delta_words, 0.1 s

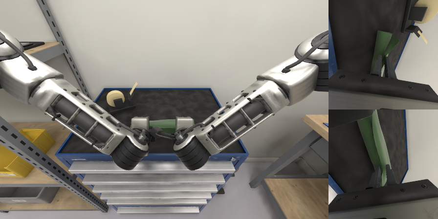R 60 358 313, 1 58 81, 1 -81 58, 16. L -70 358 313, 1 59 81, 0 -81 59, 10. Base. Head 0 40. Camera 402, 0 64 77, 100 0 0

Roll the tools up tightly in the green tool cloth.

R down 5 near 5 tipnear 5 open 4 L down 4 near 4 tipnear 5 open 10 B500500500
